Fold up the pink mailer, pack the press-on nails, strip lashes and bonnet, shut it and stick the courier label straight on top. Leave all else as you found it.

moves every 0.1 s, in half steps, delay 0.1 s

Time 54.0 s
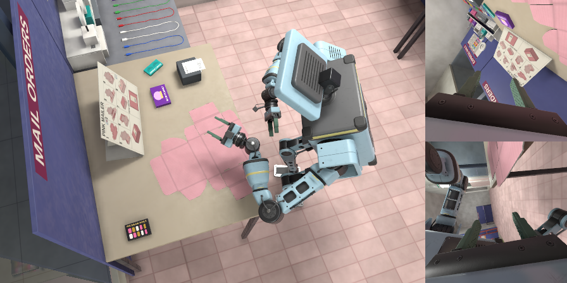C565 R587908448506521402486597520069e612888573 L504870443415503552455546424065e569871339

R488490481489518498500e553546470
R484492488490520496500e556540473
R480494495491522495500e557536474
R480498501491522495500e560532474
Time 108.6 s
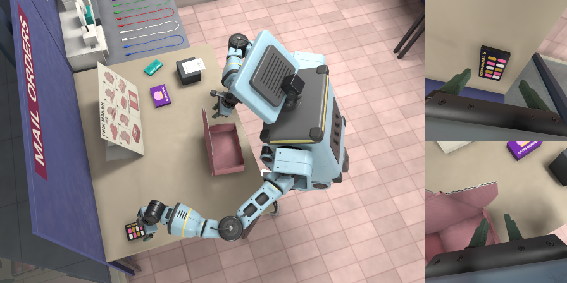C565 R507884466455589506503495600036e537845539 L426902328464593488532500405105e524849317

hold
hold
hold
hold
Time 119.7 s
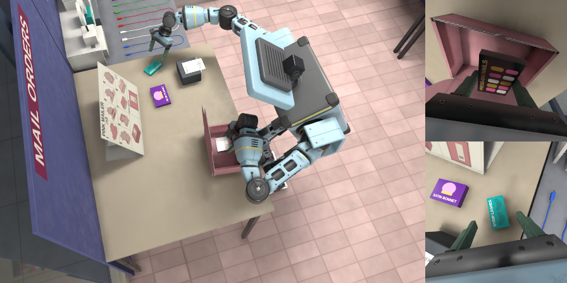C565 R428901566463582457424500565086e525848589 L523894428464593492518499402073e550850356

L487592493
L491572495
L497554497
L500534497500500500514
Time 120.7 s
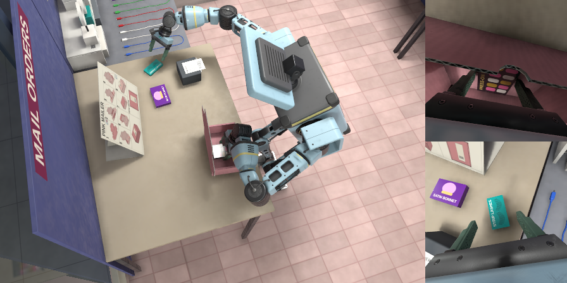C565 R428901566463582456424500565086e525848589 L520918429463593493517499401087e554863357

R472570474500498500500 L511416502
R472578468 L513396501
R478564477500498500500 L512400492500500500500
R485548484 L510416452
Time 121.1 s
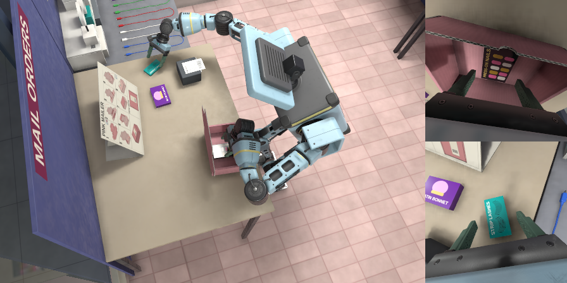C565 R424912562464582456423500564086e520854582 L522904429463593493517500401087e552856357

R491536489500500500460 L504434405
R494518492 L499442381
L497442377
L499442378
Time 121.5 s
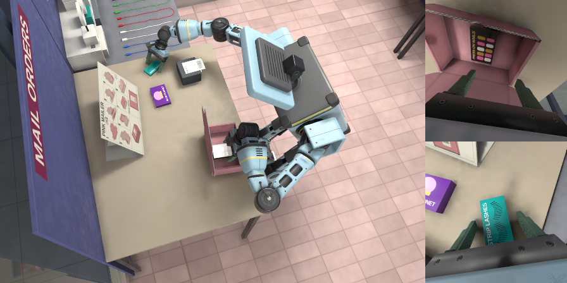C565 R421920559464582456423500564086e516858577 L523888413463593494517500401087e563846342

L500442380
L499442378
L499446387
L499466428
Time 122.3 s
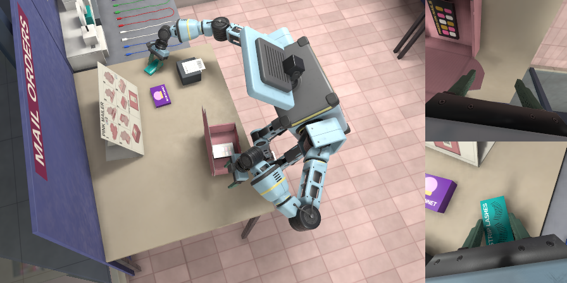C565 R422918560464582456423500564053e517857579 L523871377464593494517500401087e594838326

R522424523e525460537
R515454514 Le504490498
R504484504
hold
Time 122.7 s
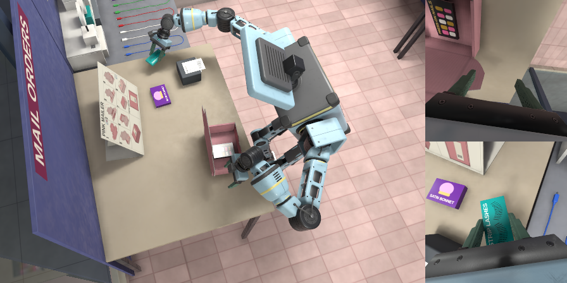C565 R426904565464582456423500564053e522849586 L523871377463593494517500401087e594838326

hold
hold
hold
R527486474503504494500
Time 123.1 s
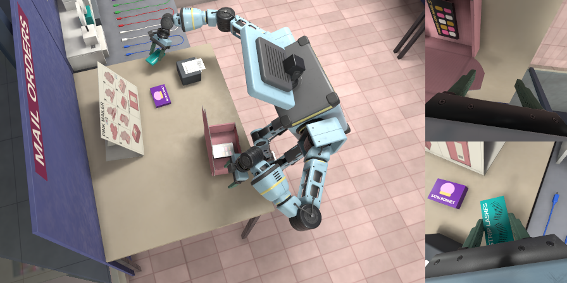C565 R426903565464582456423500564053e522849586 L523871377463593493517500401087e594837326

R556472446508506488500
R575464431509506484500
R585464423509506481500
R588470421511508480500
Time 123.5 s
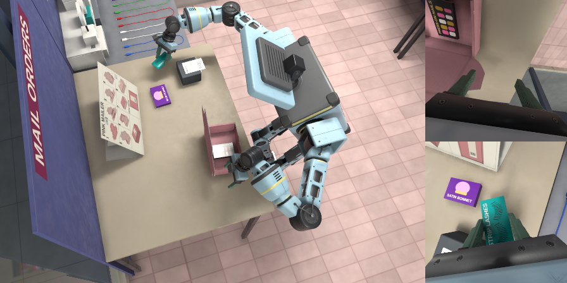C565 R438898553469587461426503567053e529845592 L523871377463593494517500401087e594837326

R591474418511508480500
R593476415512508478500
R595478416512510478500
R595482416511510480500
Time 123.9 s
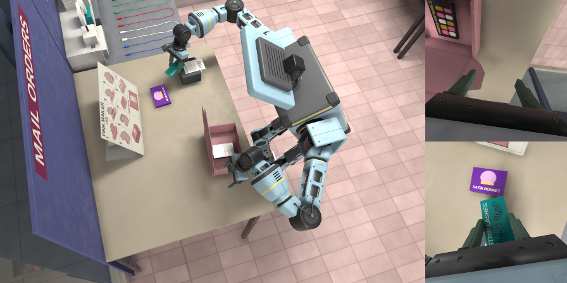C565 R458892535480593471431508572053e532842595 L523871377463593493517500401087e594837326

R593486415511508480500
R593490415511508477500e464496472
R595492410511508477500e455494463
R592494411511510483500e452496458
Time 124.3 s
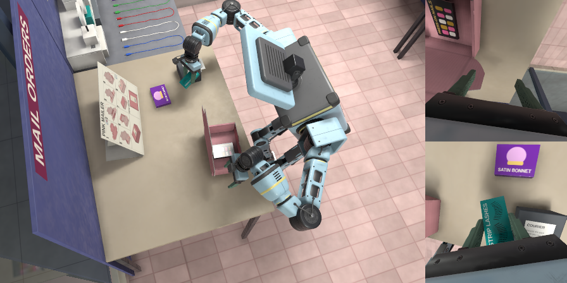C565 R478889517492598479438512578053e528842592 L523871377464593493517500401087e594837326

R590496409509510487500e450500454
R585498409504512496500e452502449
R580502405499514507500e451504441
R574504403498516517500e447504431
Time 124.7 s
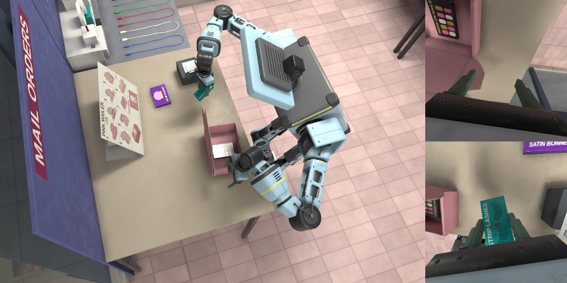C565 R497889498496599485445511583053e517841582 L523871377464593493517500401087e594837326

R572506400495518520500e440504409
R569508397495518520500
R564508396496520521500
R557506395495520523500
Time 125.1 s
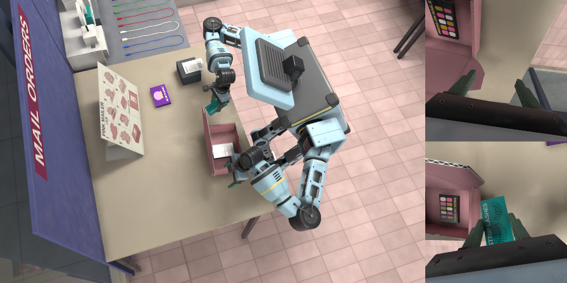C565 R512890476479597484455505589053e505843562 L523871377464593493517500402087e594838326

R553510391495520523500
R544510385494520524500e485482317
R535508380495520526500e505442316
R521506380495522526500e527436328
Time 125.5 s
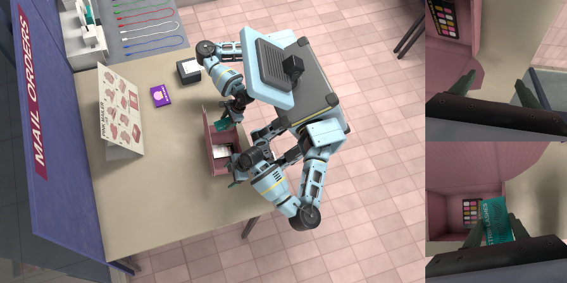C565 R522892452460591486469501595053e497843525 L523871377464593493517500402087e594838326

R507504378495522526500e543446346
R494526404495516520500e540482390
R486562451496508510500e520522450
R481584488e504546487
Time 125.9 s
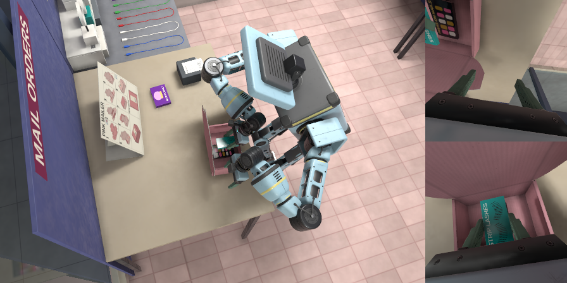C565 R523896429444582490482499598053e504832493 L523871377464593494517500402087e594837326

R484578499e500542497
R492562500
R497546500
R499528501500500500514
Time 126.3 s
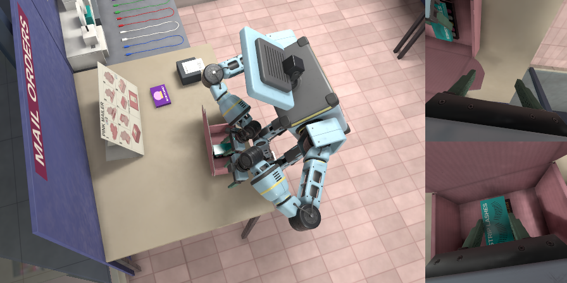C565 R521912429444582490482500598053e505841491 L523871377463593493517500401087e594838326

R500512500
hold
hold
hold
hold
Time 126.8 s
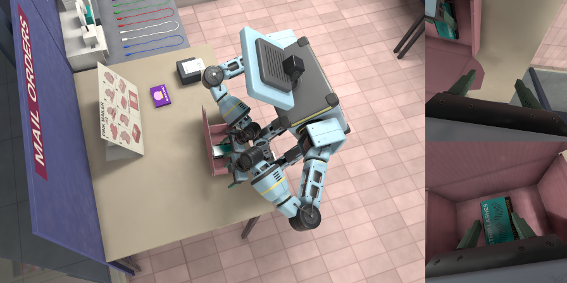C565 R521914429443582490482500598067e505844491 L523871377463593494517500401087e594838326

R506464503
R513430504
R516414504e500448500
R515420511500502500504e500450503
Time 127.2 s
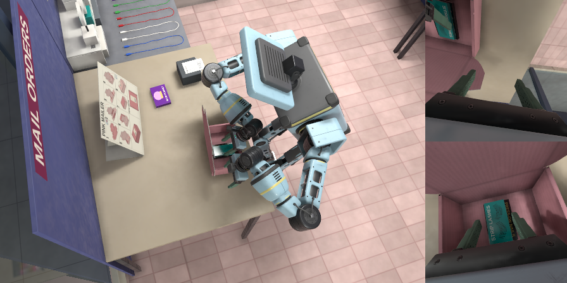C565 R522905429444582490482500598067e505840491 L523871377463593494517500401087e594838326

R506446555498514496500e490450531
R495478605497528492508e476460570
R483496629494534489500e469482600
R475500632494538489504e470498614
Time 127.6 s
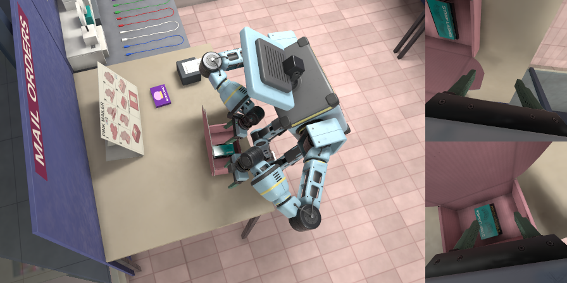C565 R523895444446584495495503600076e502830498 L523871377463593494517500401087e594838326

R465506629494538489500e477508627
R456506623494540489505e486508641
R445504618494540489500e501504651
R436508613494540486505e517508655
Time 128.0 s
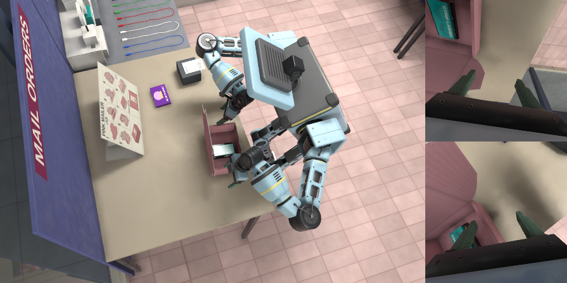C565 R515895471453588505524507597085e497830526 L523871377463593494517500401087e594838326

R424510604494540486500e530510646
R416510596495540487504e538510626
R408510584494540489500e540508603
R402510573494540489505e535508579
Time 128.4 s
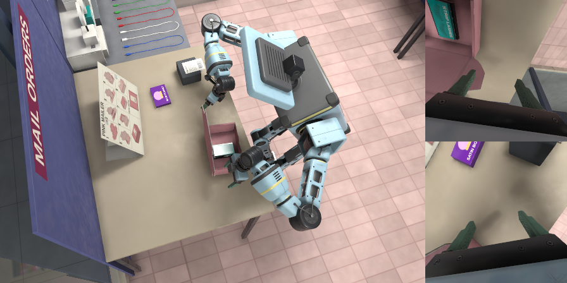C565 R498897493465593513552507585094e503832557 L523871377463593494517500401087e594837326

R395508563494538489500e526508549
R387510553494538489504e514508526
R384508539493536490500e500504500
R382508530493534490504
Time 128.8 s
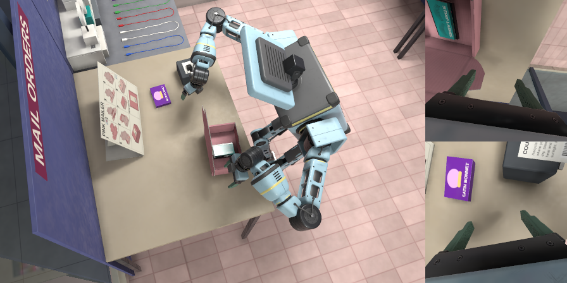C565 R475900506478596517575505566103e508833569 L523871377464593493517500401087e594837326

R382504518494532492500
R386508511495530490503
R395504501496526493500
R406502495497524494500 L500500500
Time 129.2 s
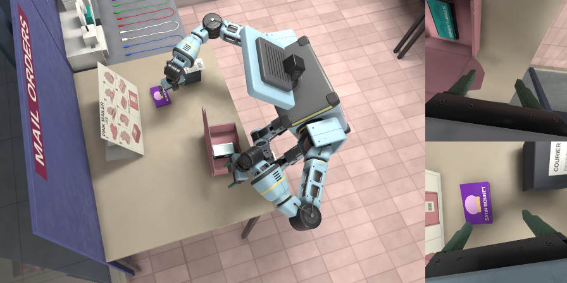C565 R450901510490598517589501546110e504836562 L523871377464593493517500402087e594837326

R418500492496520496500e473504423
R452502493
hold
R500498497501500501500
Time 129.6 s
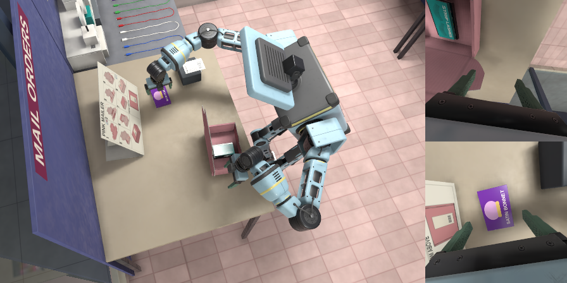C565 R436902510494599516594500535110e499837548 L523871377463593493517500402087e594837326

hold
hold
hold
hold
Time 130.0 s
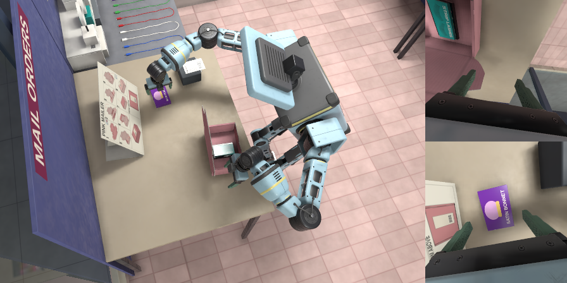C565 R436901509494598517594500535110e499837547 L523871377463593494517500401087e594837326

R499536504
R498570511
R498576514
R496558510
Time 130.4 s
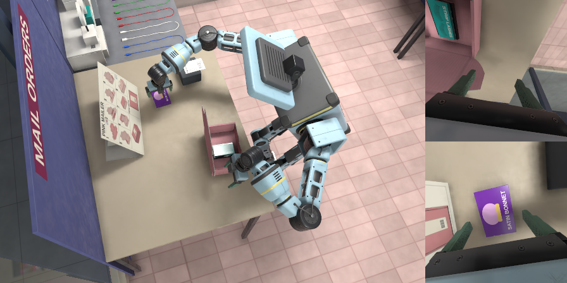C565 R436911511494598517594499535110e499841547 L523871377463593494517500401087e594837326

R497546506
R499532504
R499518501
hold
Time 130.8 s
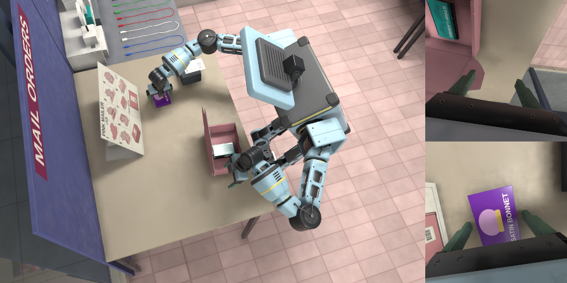C565 R435919512494598517594500535110e499846546 L523871377463593493517500401087e594837326

hold
R500500500500500500466
hold
hold
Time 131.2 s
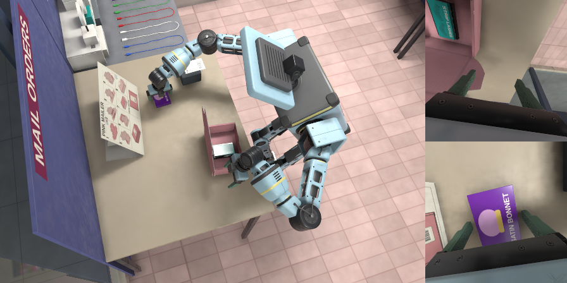C565 R435920512494598517593500536100e499847546 L523871377463593493517500401087e594837326

hold
hold
hold
R500494500
R501466499500500500490e499476504
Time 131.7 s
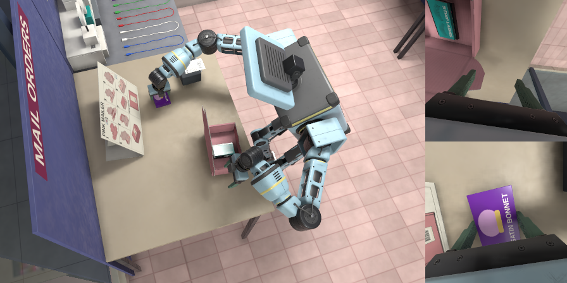C565 R435920512494598516593500536083e499847546 L523871377463593493517500401087e594837326

R503436494
R504420493
R504426493
R501452496
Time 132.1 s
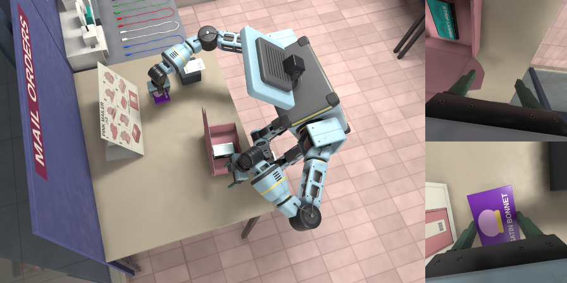C565 R436909511494598516593500536082e499841548 L523871377463593494517500401087e594837326

hold
R500500500
hold
R507498498500498500500
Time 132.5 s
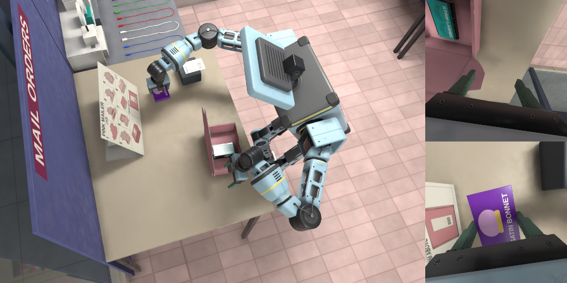C565 R436903511494598516594500535082e499838548 L523871377464593494517500401087e594837326

R539488496500490500500
R576478495500482500500e521478563
R600472492500478500500e528476573
R616474488500474500500e531482570
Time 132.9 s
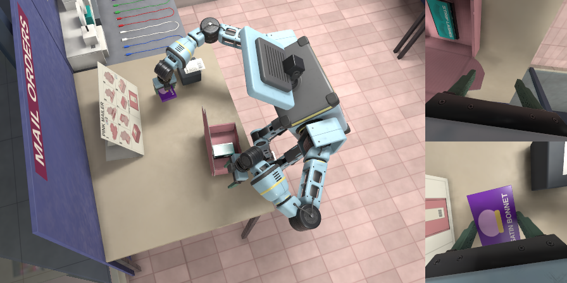C565 R446900510492598516590500544082e502836555 L523871377463593494517500401087e594837326

R625474480500470500500e527484556
R629476476500468497500e524488544
R629478470500466497500e518488531
R628484463501464499500e507490510
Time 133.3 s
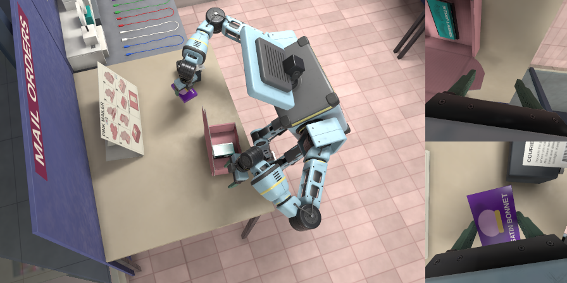C565 R473894505488598513578501563082e508832568 L523871377463593494517500401087e594837326

R624488455501464499500e497490494
R620492445500462497500e486490474
R617496434500460497500
R609496421501458499500
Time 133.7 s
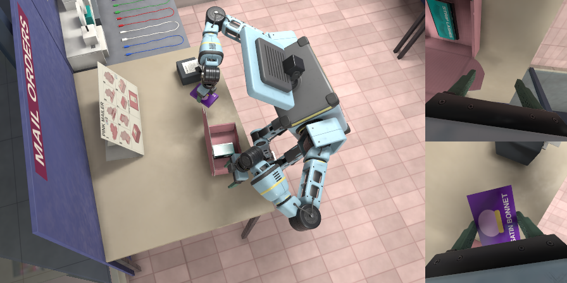C565 R499892495485598510558501582082e508830567 L523871377463593493517500401087e594838326

R602502412501456499500
R586504399500456500500e462492380
R571504389499456499500e471494364
R555504379500456497500e482494361
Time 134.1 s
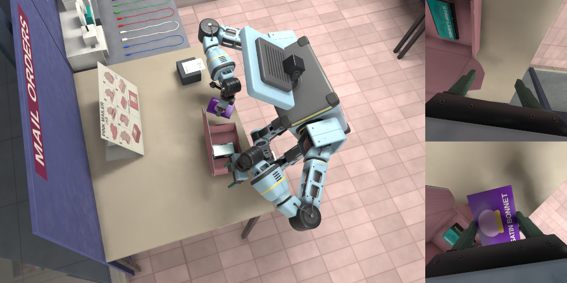C565 R519892475483598505529500596082e500829546 L523871377464593493517500402087e594837326

R538504371500458497500
R520502368499460499500
R505504365497462500500
R491502366499464501500
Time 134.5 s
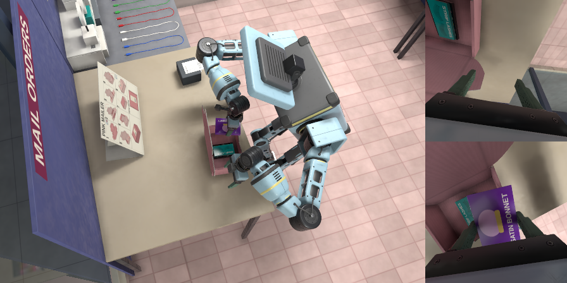C565 R526893448483599500499499600082e498829518 L523871377464593493517500402087e594837326

R482516390499472501500e520510417
R478548441497486500500
R478568482
R482568499
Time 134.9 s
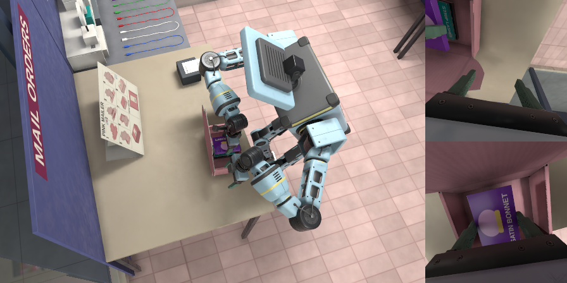C565 R523899429483599497482500598082e501832501 L523871377463593494517500402087e594837326

R489554500500500500500
R496538499
R499524499500500500515
R500512500
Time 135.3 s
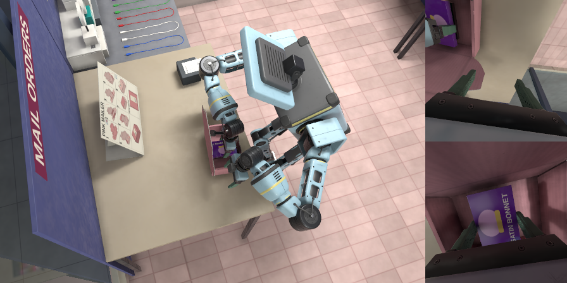C565 R521910429483599497482500598082e501840501 L523871377463593493517500401087e594837326

hold
hold
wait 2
R513442504e500460500 L503510494523486484495
R526390510497502497494e498434511 L505518488547472467491
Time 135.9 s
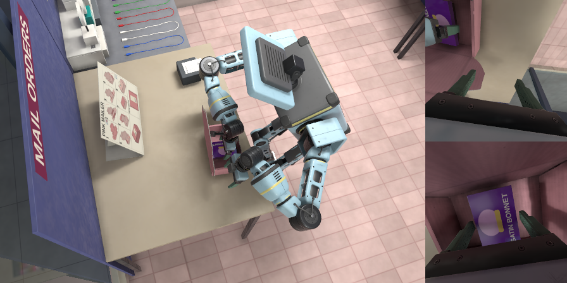C565 R521911429483599497482500598097e501841501 L523871377463593493517500401087e594837326

R534398529485514478500 L505520488557466460500
R534436548473530458489 L504518493558466458495
R525450561466538449500 L498516496558466458500
R516450565463538446494 L496514496557466460495
